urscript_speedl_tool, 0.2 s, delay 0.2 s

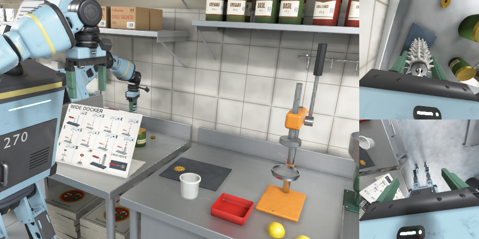R -250 194 871, 0 100 0, -43 0 -90, 110. L -264 529 1876, -1 100 0, -21 0 -98, 56. Base. Camera 684, 1 29 96, 100 -5 0

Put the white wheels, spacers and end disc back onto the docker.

speedl(in_tool([0.000, 0.000, 0.000, 0.00, 0.00, 0.00]), a=5) # right
rq_move(0) # right
speedl(in_tool([0.000, 0.000, 0.000, 0.00, 0.00, 0.00]), a=5) # left
rq_move(148) # left
set_base([0.000, 0.000, 0.00])
